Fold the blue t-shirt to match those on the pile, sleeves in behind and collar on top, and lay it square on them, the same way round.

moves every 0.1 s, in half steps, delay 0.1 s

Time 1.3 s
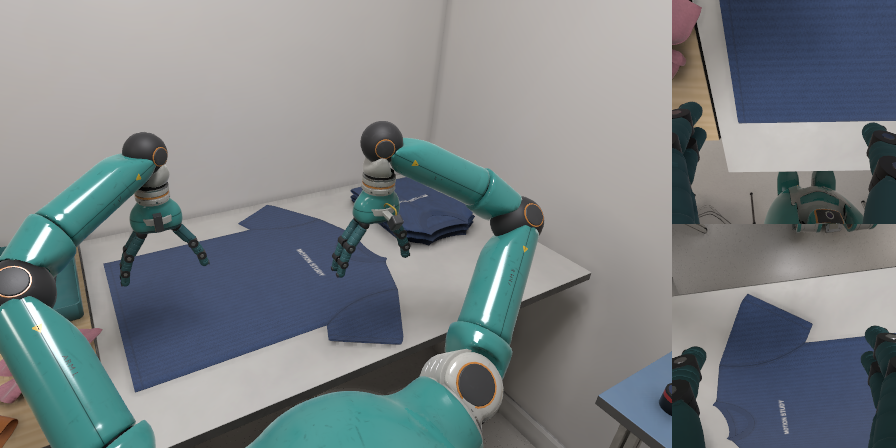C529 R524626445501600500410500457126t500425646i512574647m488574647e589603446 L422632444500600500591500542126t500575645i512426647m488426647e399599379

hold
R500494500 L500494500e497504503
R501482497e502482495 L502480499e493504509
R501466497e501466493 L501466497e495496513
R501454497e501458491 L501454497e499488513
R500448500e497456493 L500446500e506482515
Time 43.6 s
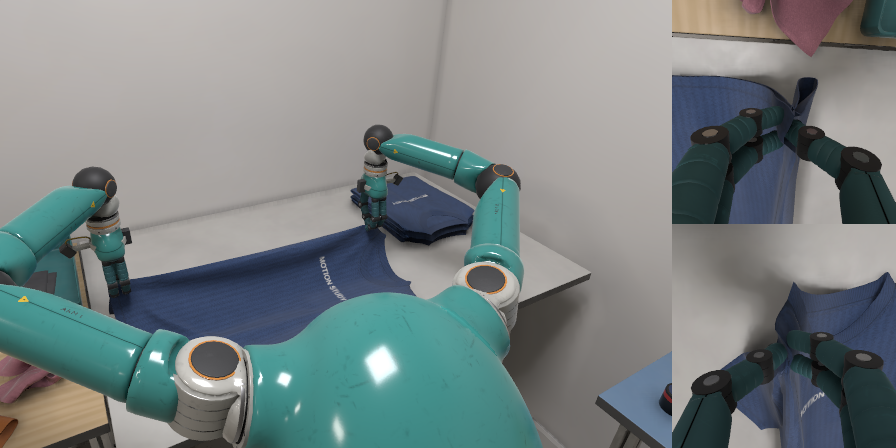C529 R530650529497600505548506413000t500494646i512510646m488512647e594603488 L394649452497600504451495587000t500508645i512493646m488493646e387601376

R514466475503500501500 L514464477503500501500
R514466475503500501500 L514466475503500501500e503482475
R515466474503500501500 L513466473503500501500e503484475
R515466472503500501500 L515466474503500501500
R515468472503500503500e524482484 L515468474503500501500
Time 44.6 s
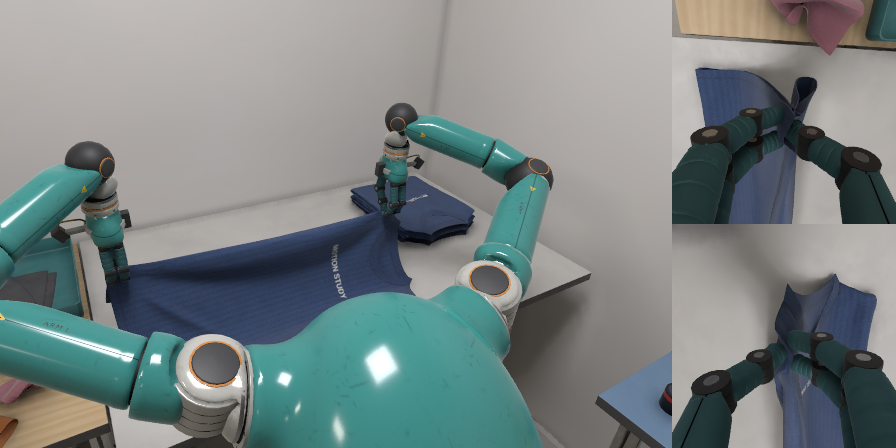C529 R538633514494599510548512413000t500494646i512510646m488512647e606597481 L402631438495599510451489587000t500508645i512493646m488494646e387596364

R516472470503500501500 L516470470503500503500
R518472469503500503500 L518472469
R520472468503500503500 L518474469503500501500
R520474468 L518474469503502501500
R518474469503500501500 L518474469503500501500
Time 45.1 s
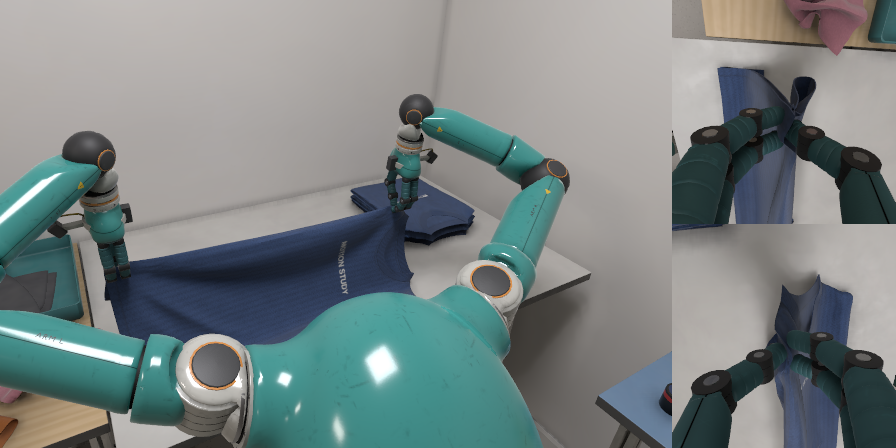C529 R543625506492599514547516413000t500494646i512510646m488512647e612595476 L406624429493599513451485586000t500508645i512493646m488494646e388596358

R518476469503500501500 L519476466503500501500
R519476466503498503500 L519476466503500503500
R518478465503498503500 L519476466
R521480466503500501500 L519478466503500501500
R521480466503500501500 L521480466503500501500
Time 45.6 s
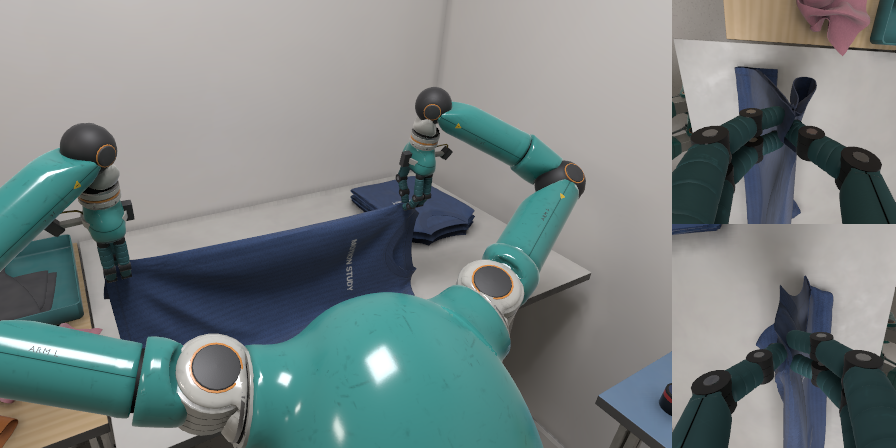C529 R548619497490598517548519414000t500494646i512510646m488512647e617594472 L412617420491598516452482586000t500508645i512493646m488494646e389595353

R519482466503500501500 L519484466503500503500
R511490480503500501500 L511490480
R504498494
hold
hold
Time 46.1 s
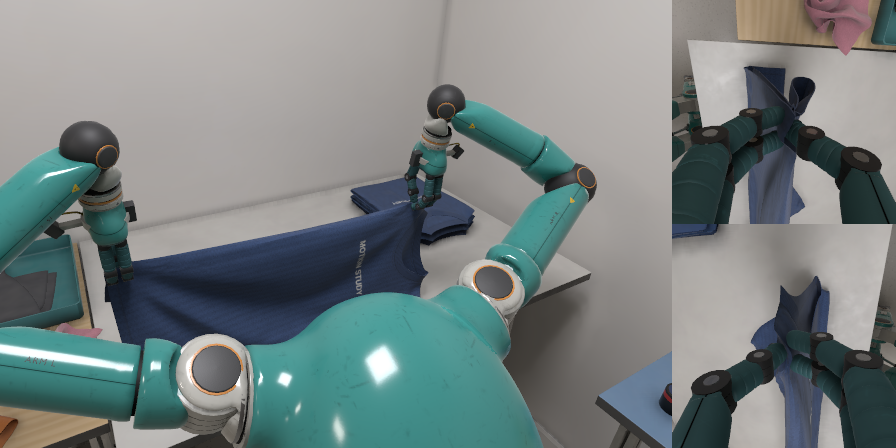C529 R551616491490598519547522415000t500494646i512510646m488512647e621594468 L415614415489598518452479585000t500508645i512493646m488494646e389595349

hold
hold
hold
hold
hold
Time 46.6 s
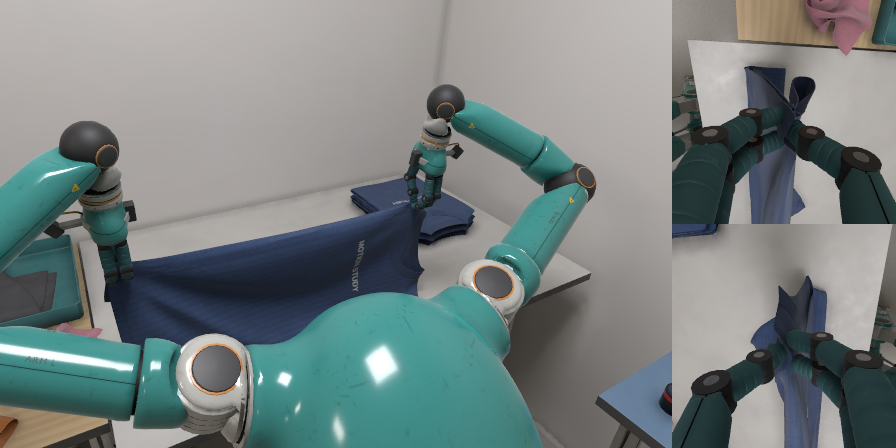C529 R551616491490598519547522415000t500494646i512510646m488512647e621594468 L415614415489598518452479585000t500508645i512493646m488494646e389595349

hold
hold
hold
hold
hold
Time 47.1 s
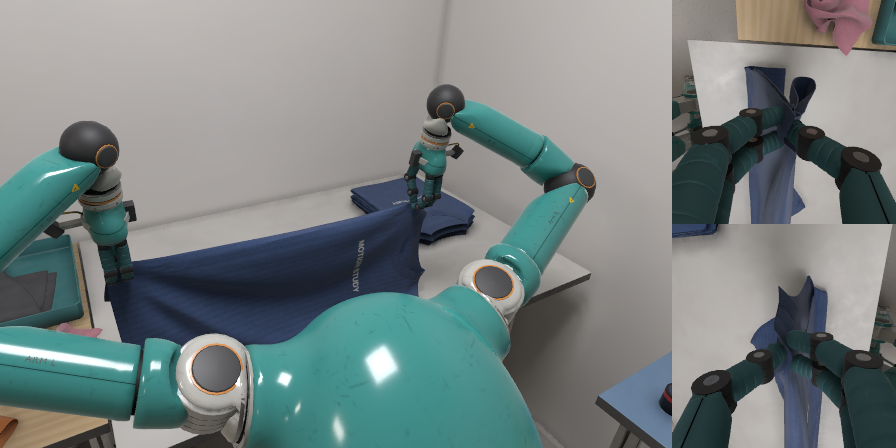C529 R551616491490598519547522415000t500494646i512510646m488512647e621594468 L415614415489598518452479585000t500508645i512493646m488494646e389595349

hold
hold
hold
hold
hold
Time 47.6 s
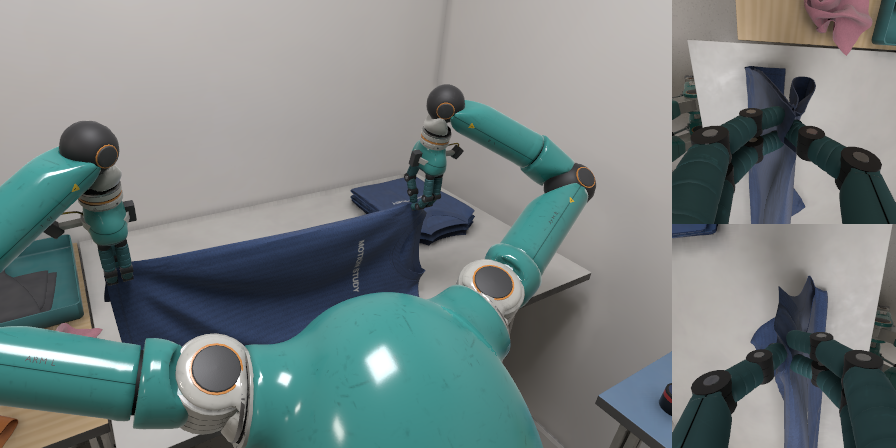C529 R551616491490598519547522415000t500494646i512510646m488512647e621594468 L415614415489598518452479585000t500508645i512493646m488494646e389595349

hold
hold
hold
hold
hold
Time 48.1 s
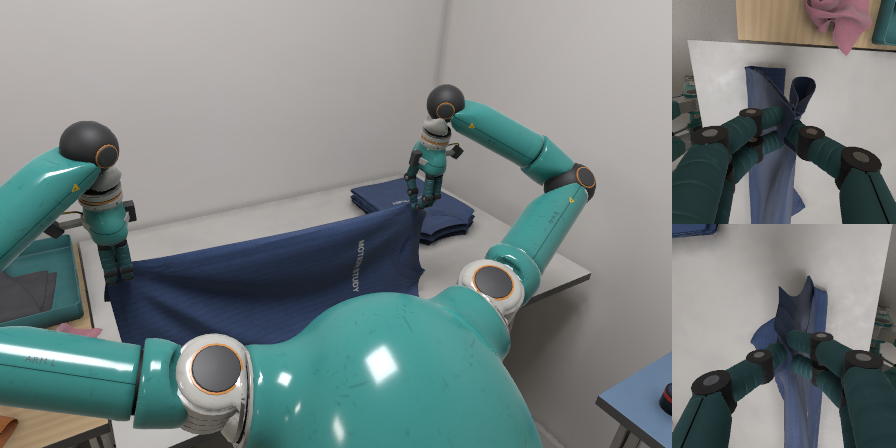C529 R551616491490598519547522415000t500494646i512510646m488512647e621594468 L415614415489598518452479585000t500508645i512493646m488494646e389595349

hold
R501500497 L501500497
R509506485497500499500 L508506484497500497500
R515512474494500496500 L517512472494500496500
R515520474492500497500 L515520474492500497500
R508526484492500497500 L508526484492500497500
R503528497491500495500 L502528495491500495500
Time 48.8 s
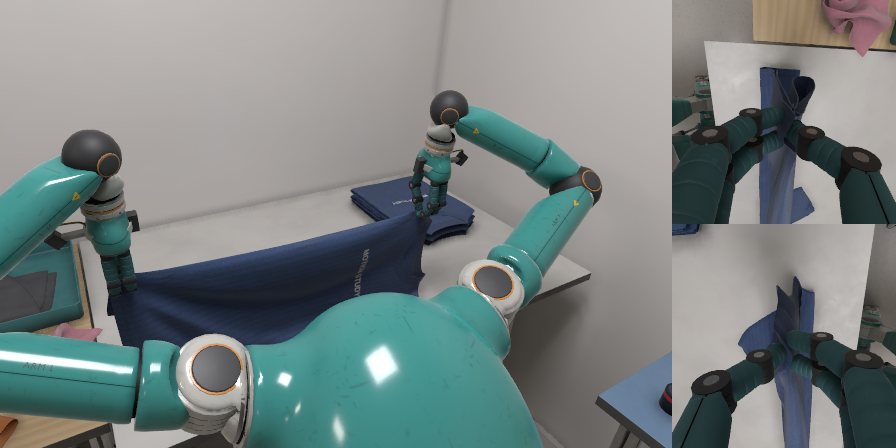C529 R553619486492599515548517414000t500494646i512510646m488512647e623595467 L417618410492599513452484586000t500508645i512493646m488494646e389596347

R497524508491500495500 L496524506493500494500
R489518520494500496500 L487518521494500496500
R482512531495500498500e481496516 L481512534495500498500
R480510536495500498500e477494518 L480512536495500498500
R479510534e477496518 L481510534
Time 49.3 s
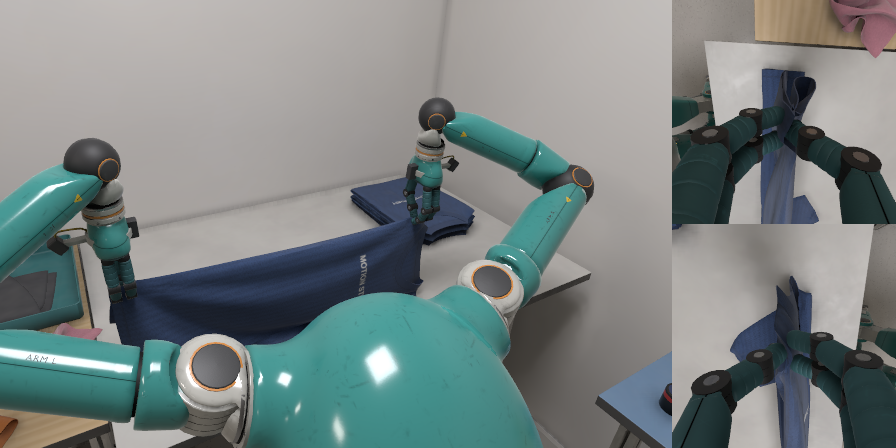C529 R550625492496600507548508413000t500494646i512510646m488512647e619595470 L414623415496600506451492587000t500508645i512493646m488494646e388597350

R480512532497500499500 L482510531497500499500
R482512531497500499500 L482512531497500499500
R484514530499500498500 L482514529497500499500
R485516528499500498500 L483516528
R485518528497500499500 L485518526499500498500e500496511
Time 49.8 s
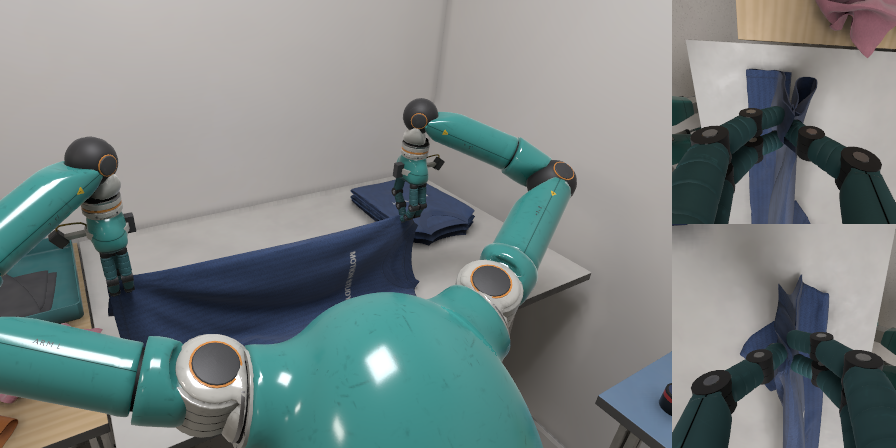C529 R546629500497600505548506413000t500494646i512510646m488512647e614596475 L410627424497600504451495587000t500508645i512493646m488494646e388597357

R486520525 L486522523
R486524523499500498500 L486524523500500500500
R486526525499500498500 L486526523498500501500
R486526525 L487526522497500499500
R487526522498500501500 L488526524
